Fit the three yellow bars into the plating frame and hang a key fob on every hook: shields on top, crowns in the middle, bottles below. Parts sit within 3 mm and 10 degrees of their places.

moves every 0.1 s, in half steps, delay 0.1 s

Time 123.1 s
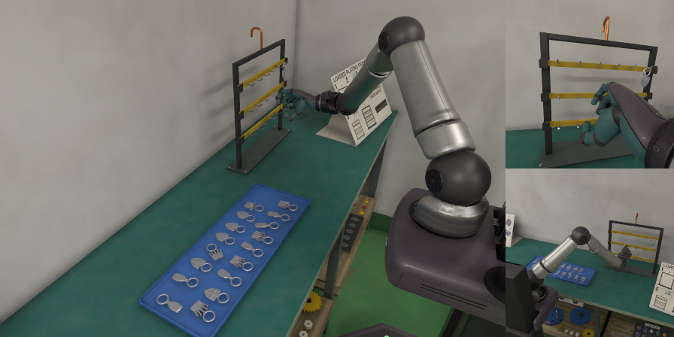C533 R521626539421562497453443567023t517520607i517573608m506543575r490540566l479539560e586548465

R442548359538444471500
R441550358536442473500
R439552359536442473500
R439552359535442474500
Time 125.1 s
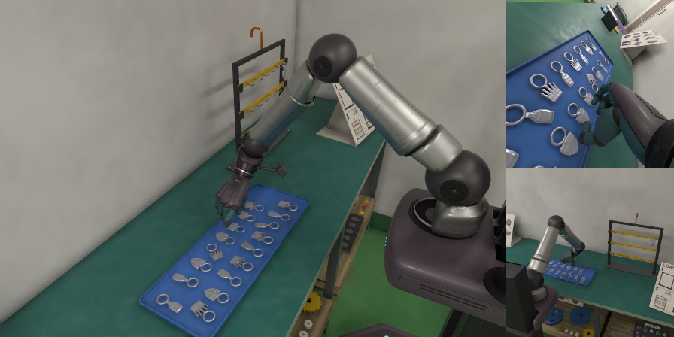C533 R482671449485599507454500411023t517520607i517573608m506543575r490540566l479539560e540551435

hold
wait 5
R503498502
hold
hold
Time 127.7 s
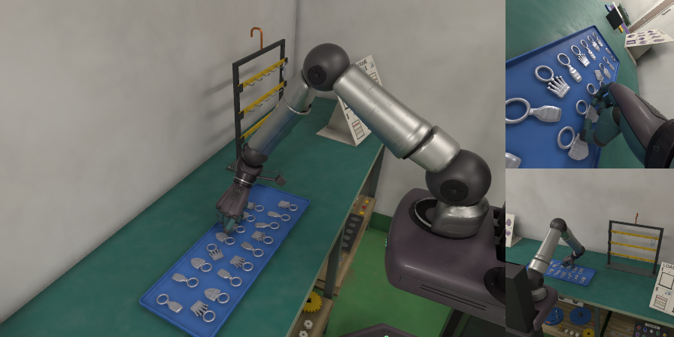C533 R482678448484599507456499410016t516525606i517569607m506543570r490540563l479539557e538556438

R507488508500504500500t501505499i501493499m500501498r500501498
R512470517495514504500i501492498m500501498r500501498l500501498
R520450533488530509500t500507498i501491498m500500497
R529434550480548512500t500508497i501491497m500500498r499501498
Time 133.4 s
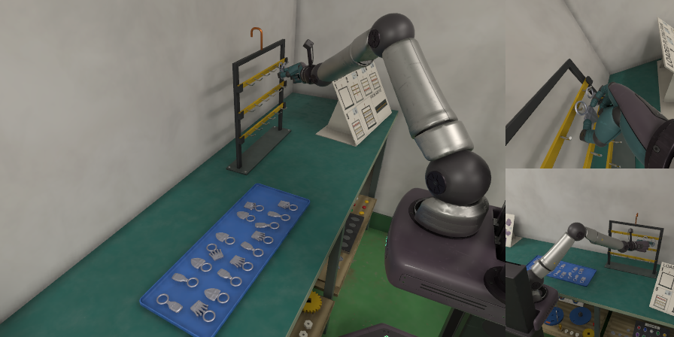C533 R525604583417532545548502588017t517525607i517567608m506545563r490543556l478542551e579546462

R494520501
R498512499
hold
hold
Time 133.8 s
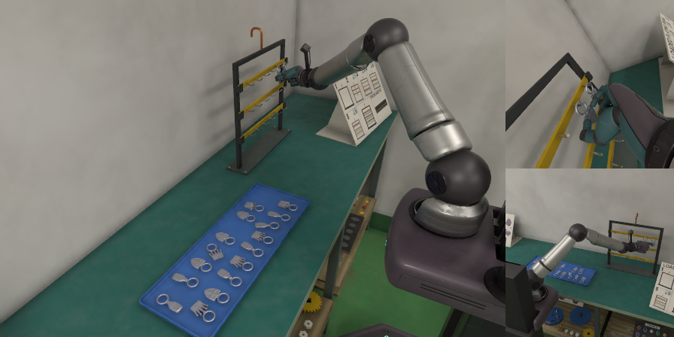C533 R524607584416531545548502588017t517525607i517567608m506545563r490543556l478542551e577548463

R502504497
hold
hold
hold
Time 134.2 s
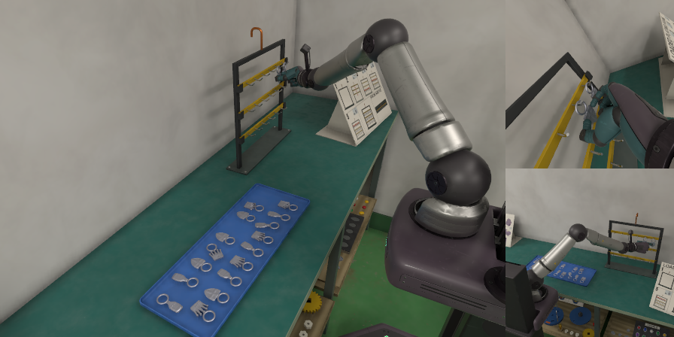C533 R523607584416531545548502588017t517525607i517567608m506545563r490543556l478542551e577549463

R502496497
R504492498
hold
R505492496
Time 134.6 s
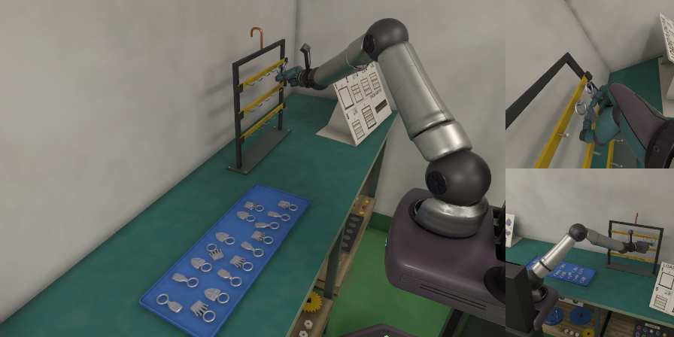C533 R524607584417532545548502588017t517525607i517567608m506545563r490543556l478542551e577548463

R504500495
R504506495
hold
R500504497
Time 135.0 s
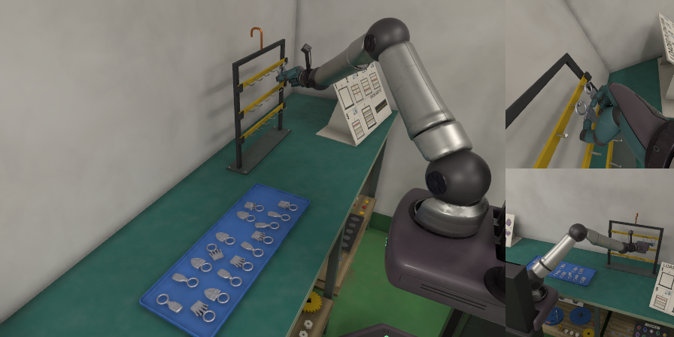C533 R524607584417531545548502588017t517525607i517567608m506545563r490543556l478542551e577548463

R500504497500502500500
hold
hold
hold
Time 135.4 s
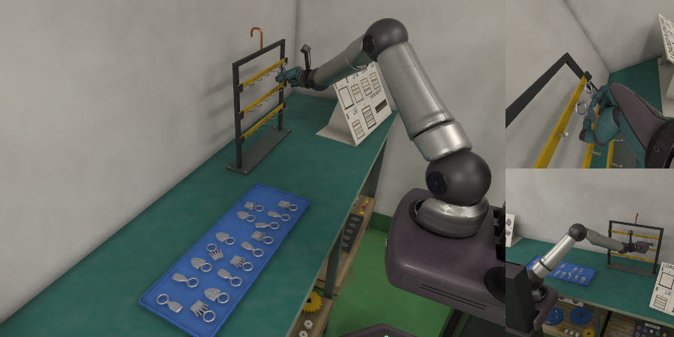C533 R524607584417531546549502587017t517525607i517567608m506545563r490543556l478542551e576548463

R504502498
hold
hold
R501498498
hold
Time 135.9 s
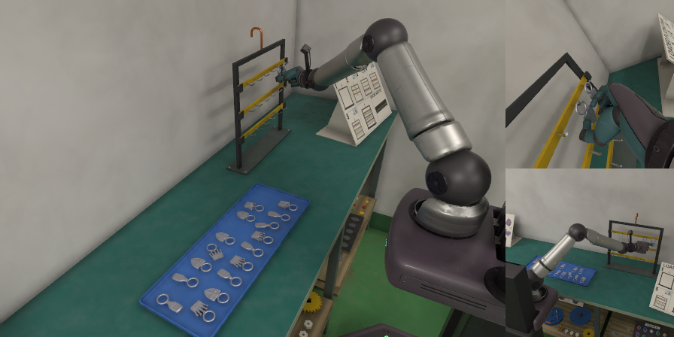C533 R524607584417531546549502587017t517525607i517567608m506545563r490543556l478542551e576548463

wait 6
Rt499508497i501491496
R502500497t500502499i501497499
R502502497t500499500i500501500
Rt500496500i500504500
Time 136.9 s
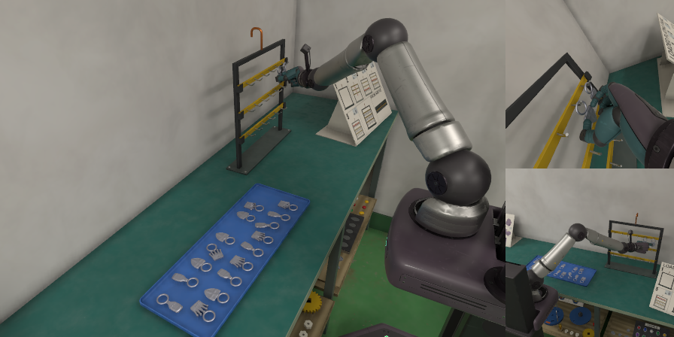C533 R524607584417531546549502587017t517524607i517567608m506545563r490543556l478542551e576548463

hold
R501498498i499504500m500499504r500499502l500499503
Rt500500499m500498507r500497504
Rm500498507r500498506l501498506
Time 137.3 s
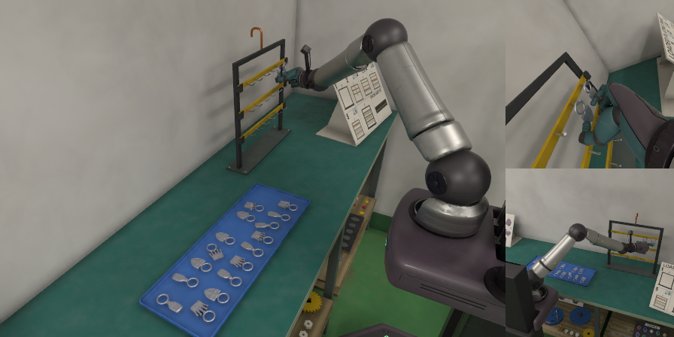C533 R524608584417531546549502587022t517521607i517571608m506545564r490543557l478541552e576548463

Rm500500506r500499503
Rm500500505r500500502l500500503
Rr500500502l500500502
Rm500500502l500500502
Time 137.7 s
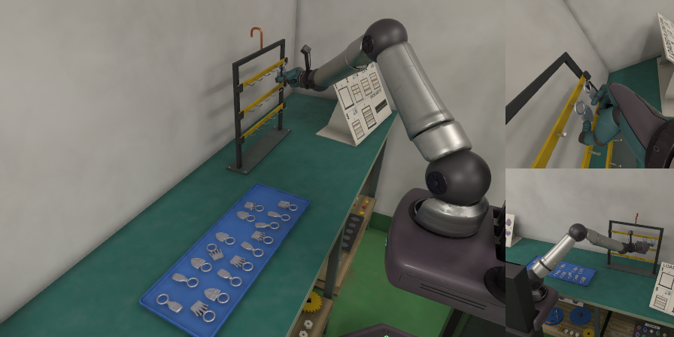C533 R524608584417531546549502587022t517521606i517572608m506543572r490540562l479539557e576549463

Rr500500502
Rr500500502
Rr500500502
R506496495
R513496490t500499500i500501499
R522498479502494497500
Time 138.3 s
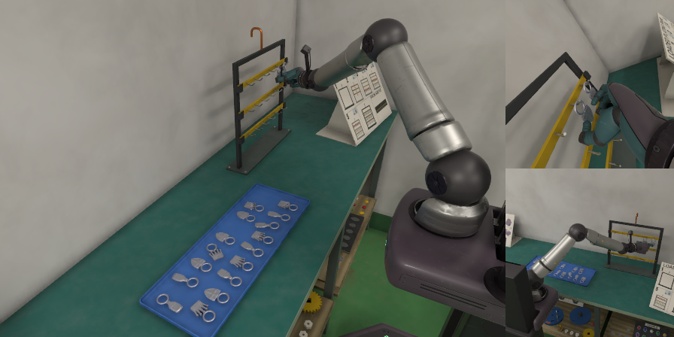C533 R524608584417531546549502587022t517521606i517572608m506543574r490540566l478539559e576548463

R527502465507486491500i500501500
R523508444516472479500
R511516420525458468500
R494526397531444460500
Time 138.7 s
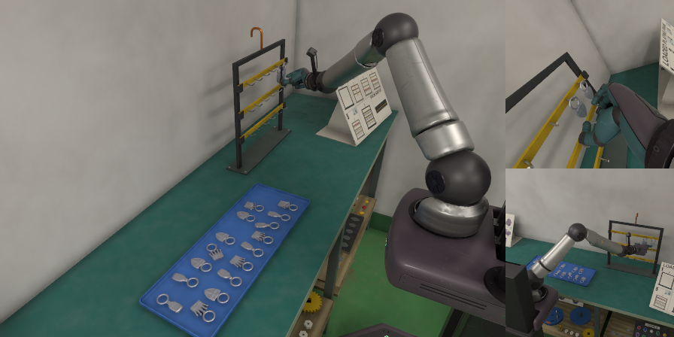C533 R528609578415535540541494591023t517520606i516574608m506543574r490540566l478539559e581545462

R480532378533438457500
R469538367536434457500
R462542359537432455500e499482482
R454546353539432457500
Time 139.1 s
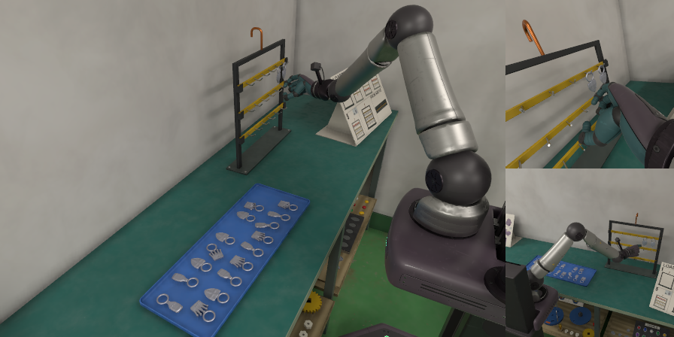C533 R525615558416550520505471595023t517520606i517574608m506543574r490540566l478539559e587541460

R451548351537432458500
R447550350537434463500
R444550350535436464500
R443552352533438467500
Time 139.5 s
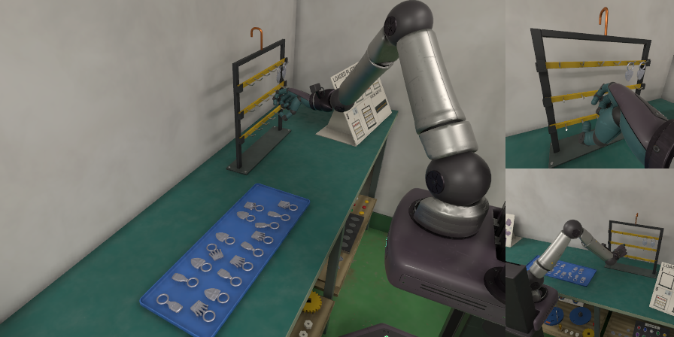C533 R517624534425567503463455581023t517520606i517574608m506543574r490540566l478539559e585538456

R440552352535440469500
R440552352533440470500
R437554353535438471500
R437554353534438473500
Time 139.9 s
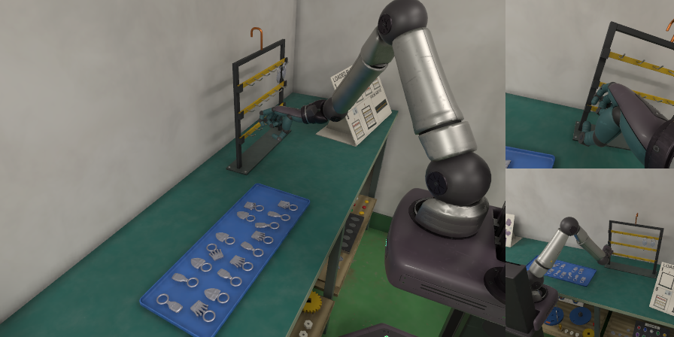C533 R508633510439579494431452554023t517520606i517574608m506543574r490540566l478539559e580536453

R438556355532438475500
R438556355532436475500
R436556357534434476500
R435558356534432476500
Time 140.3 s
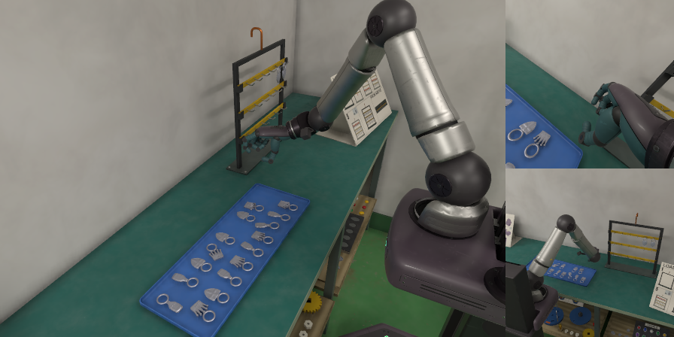C533 R498643486455589491411457517023t517520606i517574608m506543574r490540566l478539559e573536449

R435560356536430477500
R437562360536426477500
R439562364537424478500
R441564371537422478500
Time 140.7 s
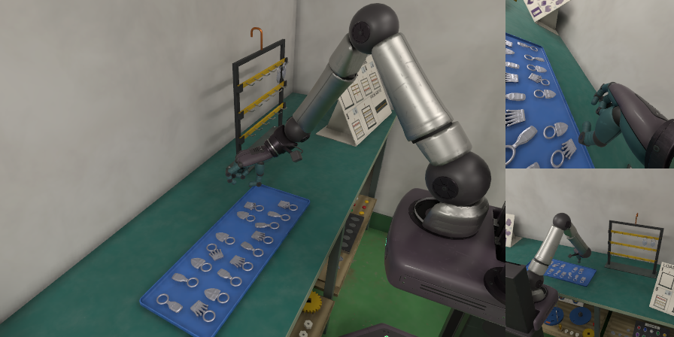C533 R488653463471595495409470472023t517520606i517574608m506543574r490540566l478539559e562538444

R445564379536422480500
R450560395533428480500
R459556415529436482500
R472550438523450487500
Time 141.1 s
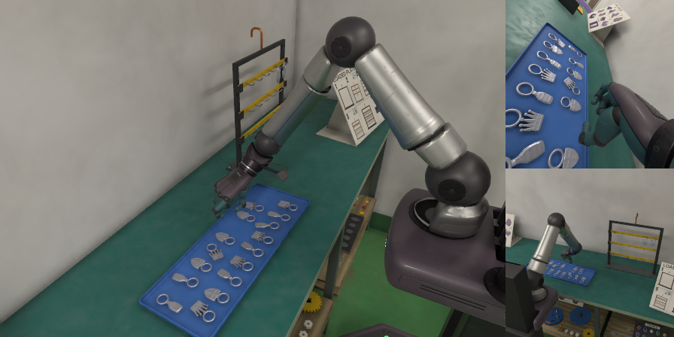C533 R479664444482598504427490432023t517520606i517574608m506543574r490540566l478539559e549543436

R482542458515466491500
R491530475508482496500
R496518489
R501506496
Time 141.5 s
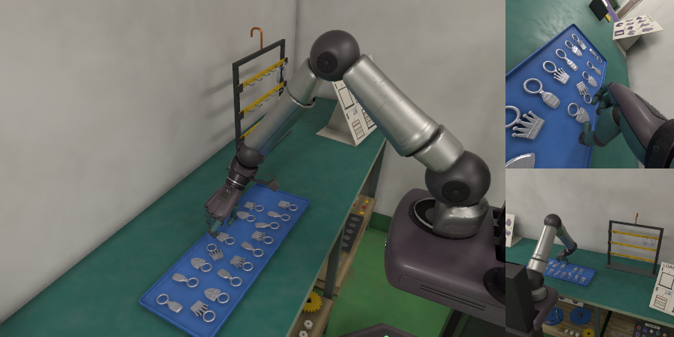C533 R476671437486599510441500419023t517520606i517574608m506543574r490540566l478539559e540548430

hold
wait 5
R503500502
R502500504
hold
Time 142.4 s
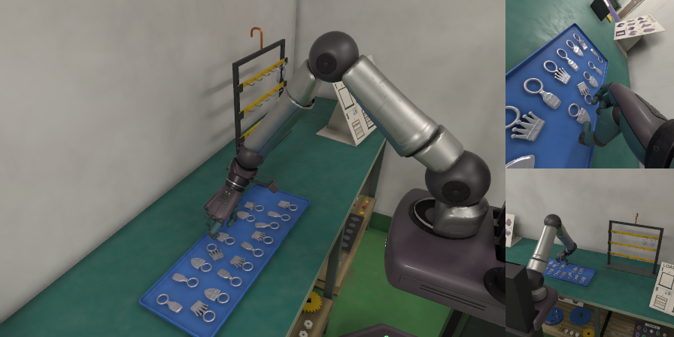C533 R476671437486599510442500419023t517520606i517574608m506543574r490540566l478539559e540548430

hold
hold
R503512500500498500500
R503524500500496500500e492520517
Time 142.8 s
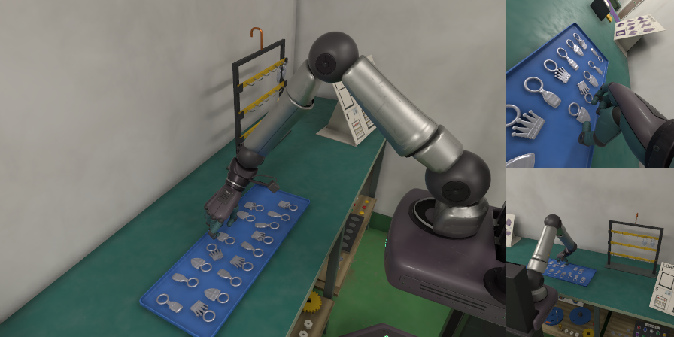C533 R476672438486599510442500419023t517520606i517574608m506543574r490540566l478539559e540549430

R503534500
R502534501
R503528500
R503520500
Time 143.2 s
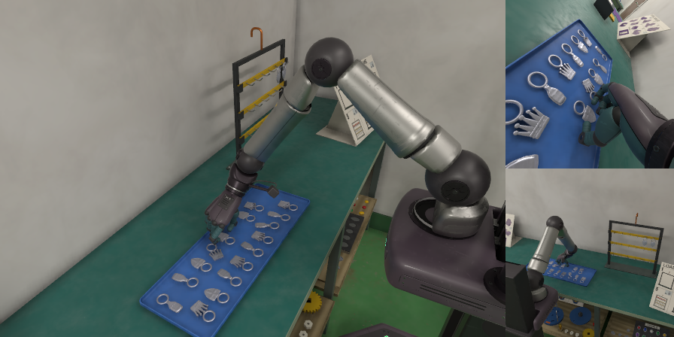C533 R476677438486599510443500418023t517520606i517574608m506543574r490540566l478539559e538552433

R503512500
hold
hold
Rt500505500i500496501
hold
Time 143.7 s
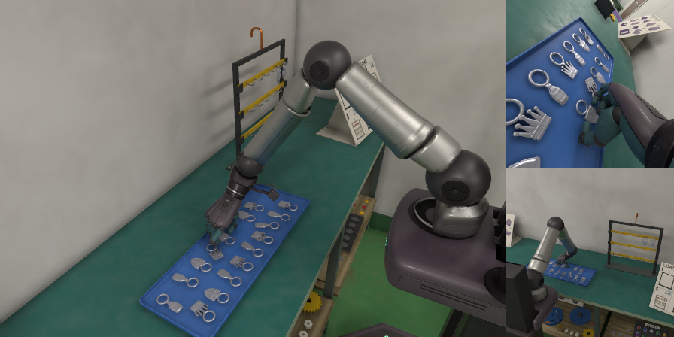C533 R476678437486599509443499418023t517520606i517573607m506543574r490540566l478539559e538554434

Ri500496501
R503506502t500502500i500496501
Rt500498500i500500501
Rt500502499i500497499m500500499r500500499l501500499
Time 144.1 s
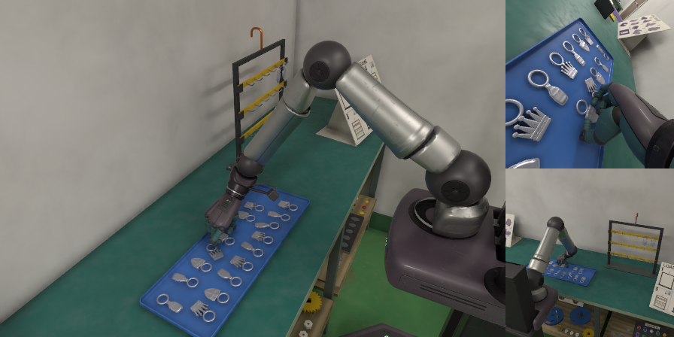C533 R475679437486599509443499418017t517524606i517569607m506543574r490540566l478539559e538554434

Rt500507498i501493498m500500497r500500497l501500497
Rt501510497i502491497
Rm500500497r500500497
Rt501510497i502489497m500500497r500500497l500500498
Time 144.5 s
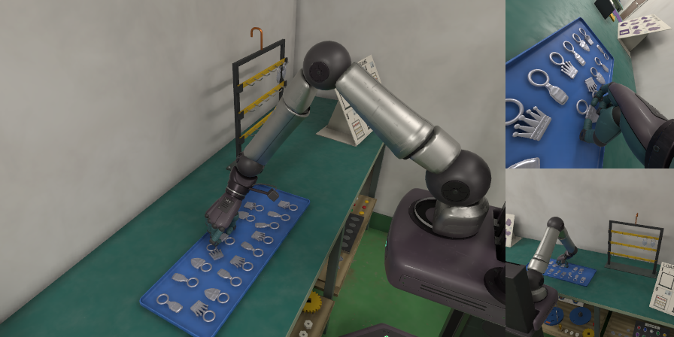C533 R475679437486599509443499418016t517525606i517569606m506543571r490540563l479540557e538554434

R504504501m500500497l500500498
Rm500500497r500500497l500501498
Rm500500497l501501498
Rm500500497r500501497l500501498
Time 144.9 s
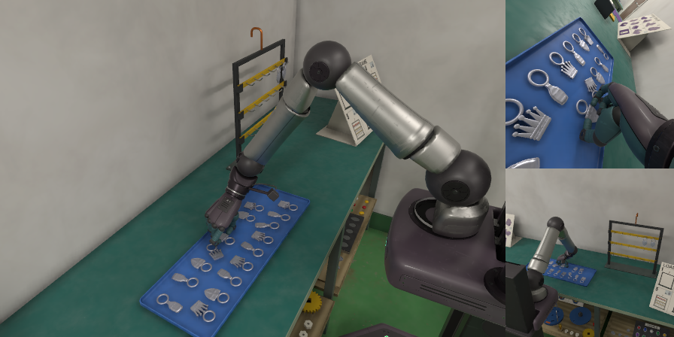C533 R475679437486599509443499418016t517525606i518569607m506543568r490540560l479540554e538554434

hold
Rm500500497r500501498l500501498
hold
R506496505500500500500
R508482509497504500500m500502499r499501499
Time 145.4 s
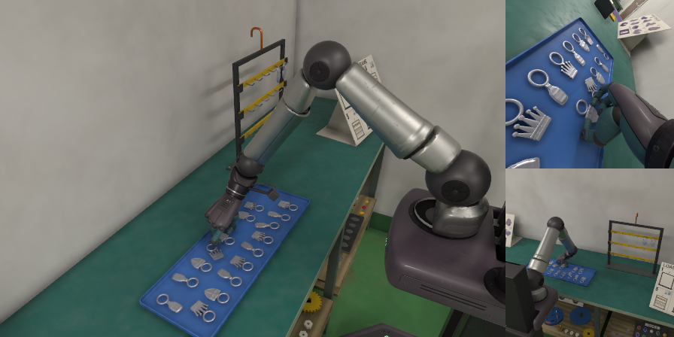C533 R475679437486599509443499418016t517525606i518569607m506544564r490541557l478542552e538554434

R516462522492516504500
R522440540485536509500
R533426561476554514500
R545420583470568520500
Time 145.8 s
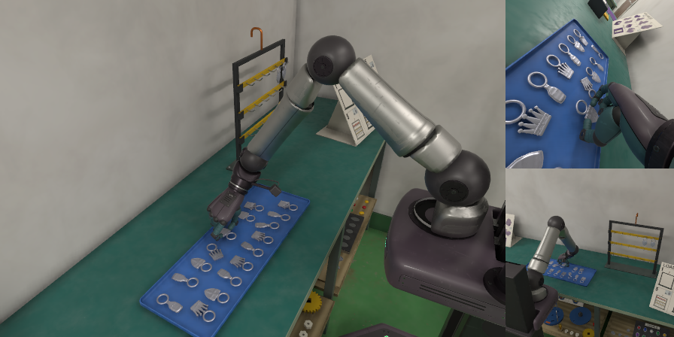C533 R477674440485599507437495423017t517525607i518568608m506545563r490542556l478542551e541550435

R552418599466574521500
R557418610464576523500
R561418618463576525500
R563418625463576525500
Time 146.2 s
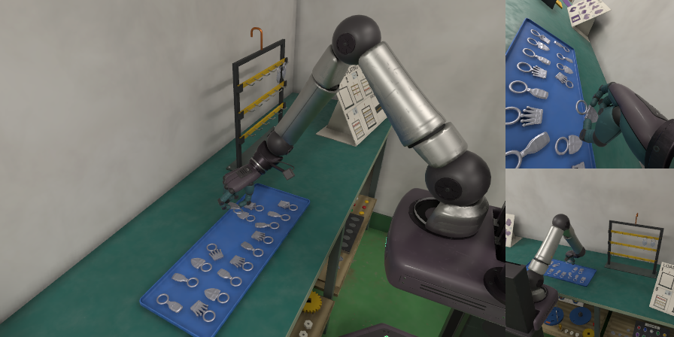C533 R484661455475597497414476456017t517525607i518568608m506545563r490542556l478542551e556542443

R566420630463574525500e585472531
R567422633465572526500
R568424634465570526500
R568424634464568527500
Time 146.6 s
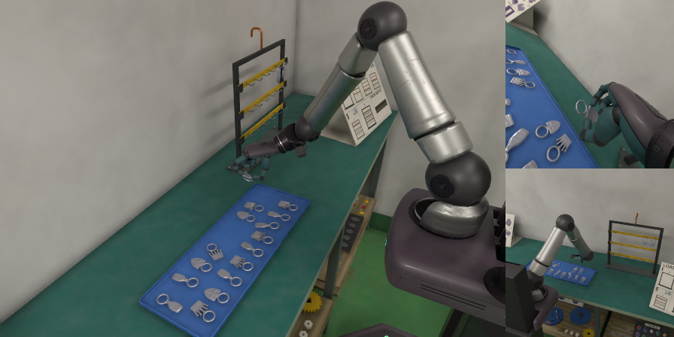C533 R494648475459591492409459501017t517525607i518568608m506545563r490542556l478542551e569537448

R567426635464566527500
R567428635465564529500
R566430637467564530500
R564430636465562531500
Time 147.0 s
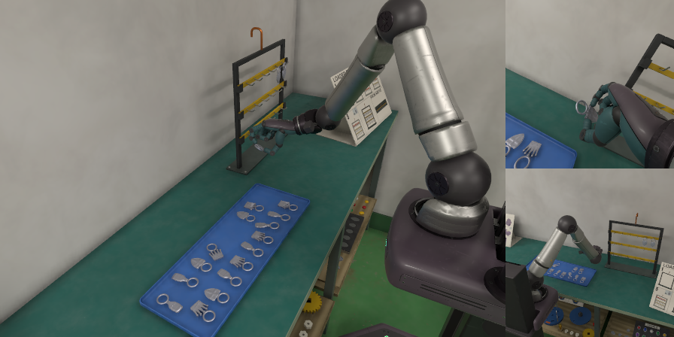C533 R504635498442581493424451543017t517525607i518568608m506545563r490542556l478542551e579535450

R561432636464562533500
R561432636463562535500
R560434635463564537500
R557434635462566539500
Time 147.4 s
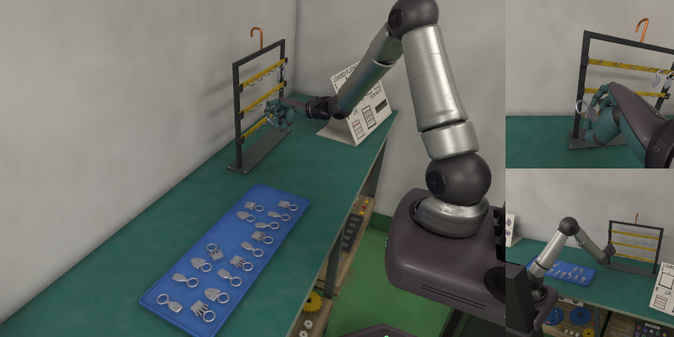C533 R513624521427569500455452575017t517525607i518568608m506545563r490542556l478542551e586534452

R552438632461568541500
R545440628461568543500
R538446621461568543500
R531450613463566545500
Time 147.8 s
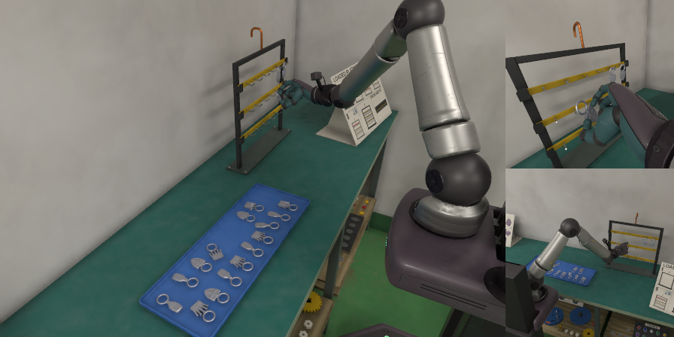C533 R521614541417555514491463592017t517525607i518568608m506545563r490542556l478542551e589534453

R520458599465562541500
R510466581469556537500
R498474562475544529500
R488482541484530521500
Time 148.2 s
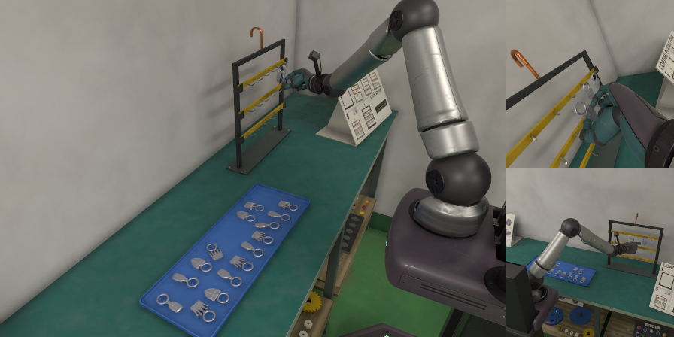C533 R526605562415537537536489593017t517525607i518568608m506545563r490542556l478542551e585536454

R485490526490518513500t502511496i501490496r500501499
hold
hold
hold
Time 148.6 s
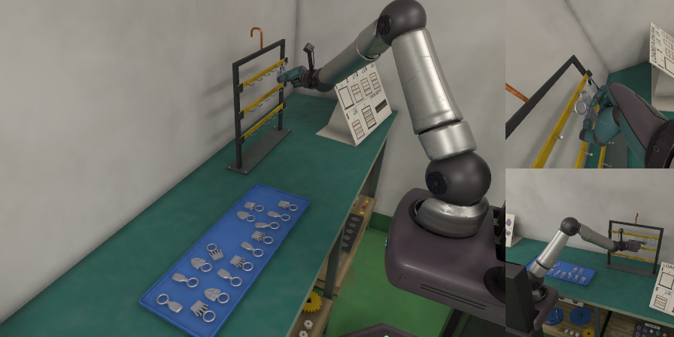C533 R524603568417532546549500587017t518525607i517568608m506545563r490543556l478542551e580537453

hold
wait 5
R501498496
hold
hold
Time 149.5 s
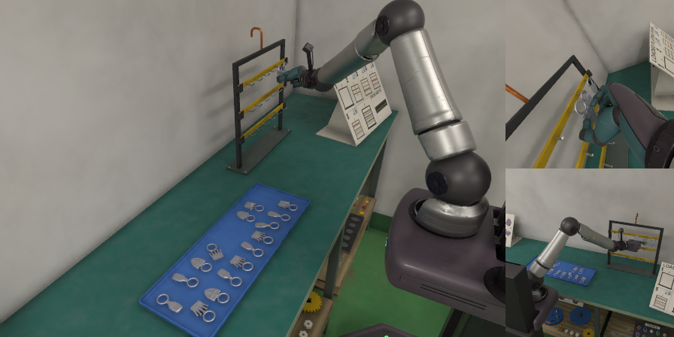C533 R524603568418533546549500587017t518525607i517568608m506545563r490543556l478542551e579537453

R501496496
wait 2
R501498498
R496498502502500501500
R484498508
R473502512504500501500
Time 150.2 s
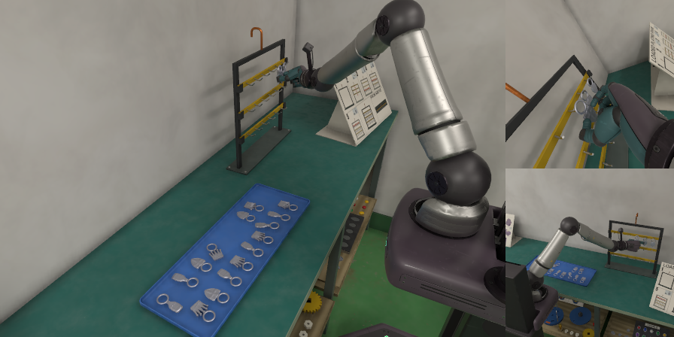C533 R524603568418532546549500587017t518525607i517568608m506545563r490543556l478542551e579537453

R469508514
R473516512
R480520510
R487522507
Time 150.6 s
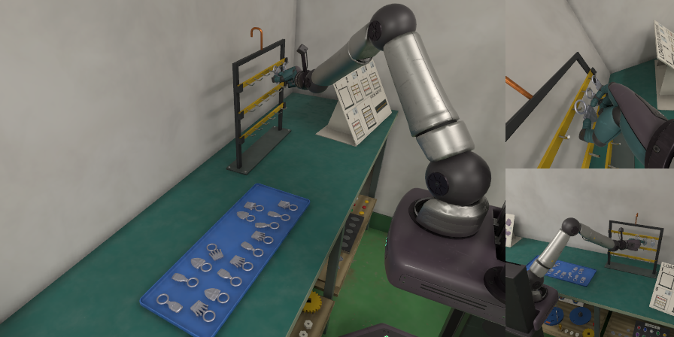C533 R519604571417531547549499587017t518525607i517568608m506545563r490543556l478542551e575540455

R493522502
R497516500
hold
R501504498
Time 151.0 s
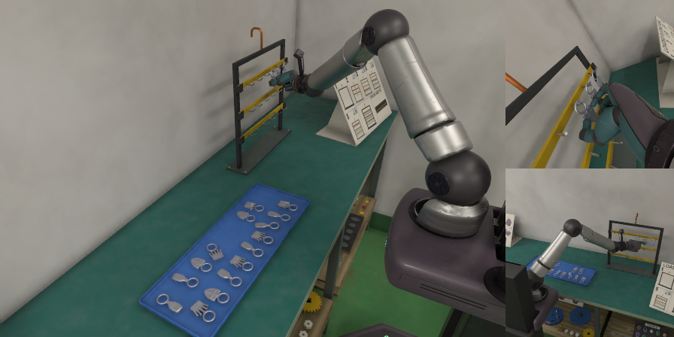C533 R517607572417531547549498587017t518525607i517568608m506545563r490543556l478542551e573543457

hold
Rt500510496i502490495
hold
hold
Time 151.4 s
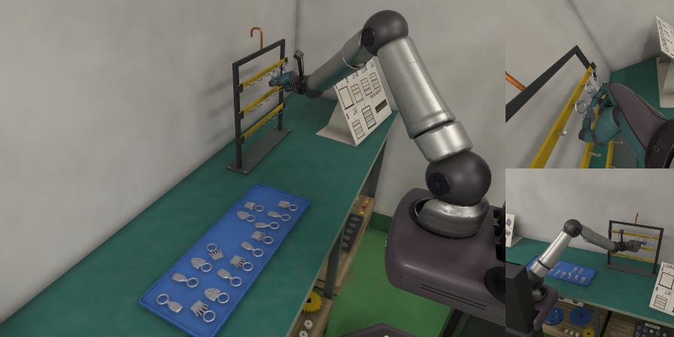C533 R517608572417531547549498587016t519525607i517568608m506545563r490543556l478542551e573543457

hold
Rt500505498i501495498
Rt500501500i500500501
Rt500498500i500502500
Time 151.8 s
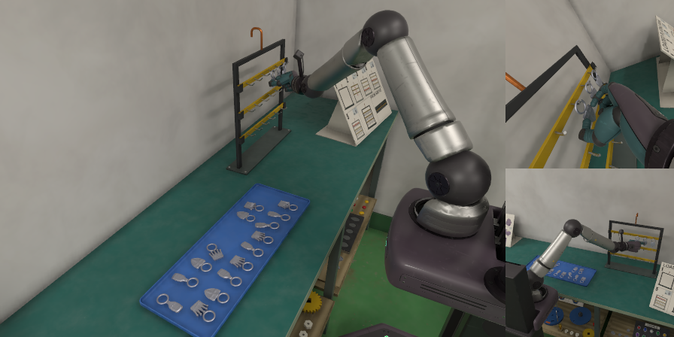C533 R517608572417531547549498587017t519525607i518568607m506545563r490543556l478542551e573543457

Rt499496500i499504500
Rm500499502r500499501l500499501
Rt499498500m500499505r500497503l500498504
Rt499500500i500501500m500500506r500498506l500499503
